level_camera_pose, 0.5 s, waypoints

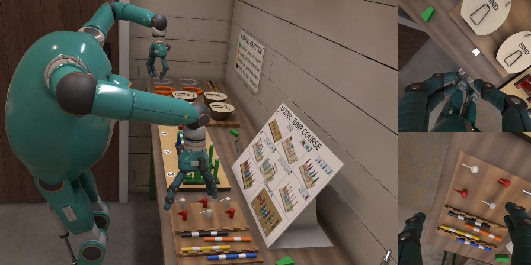R 31 595 840, 2 99 -13, 82 5 57, 126, tips 0 -75 146, 12 74 147, -12 74 146. L -149 496 1647, 1 100 0, 80 -1 -60, 28, tips 0 23 145, 12 -22 146, -12 -22 147. Base. Camera 685, 4 42 90, 100 -9 0
R508649460502599487582505557126t500500500i500500500m500500500 L463624662501600500580499440028t500500500i500500500m500500500 B500500500

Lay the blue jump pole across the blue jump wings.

R534655428503598482599499515126i500500499 Lt500501500
